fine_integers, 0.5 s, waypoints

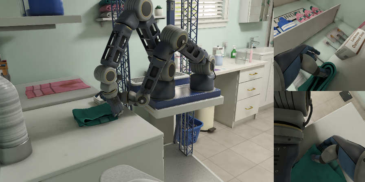R 297 -443 22, -68 -3 -73, 68 36 -64, 13, tips 13 21 104, 13 56 106, 5 36 62, -9 34 56. L 183 -481 46, -38 -72 -58, 27 51 -82, 41, tips 11 -3 104, 12 -76 105, 5 -37 62, -8 -34 55. Camera 1203 -679 427, -89 34 -31, 38 93 -5
29659,-44273,2248,-13939,-20506,5792,1280,1288,2061,10432,1268,5553,10560,539,3649,6218,-853,3386,5561,18306,-48061,4630,-6305,-25295,13131,4099,1135,-254,10413,1245,-7555,10509,537,-3670,6204,-784,-3378,5523

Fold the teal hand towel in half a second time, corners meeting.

29766,-44290,2175,-13976,-20510,5797,1868,1297,2076,10429,1062,6754,10557,531,3659,6262,-830,3370,5510,16959,-48169,4630,-6260,-25256,13148,4131,1676,-261,10413,1251,-7506,10507,463,-3670,6212,-855,-3380,5508
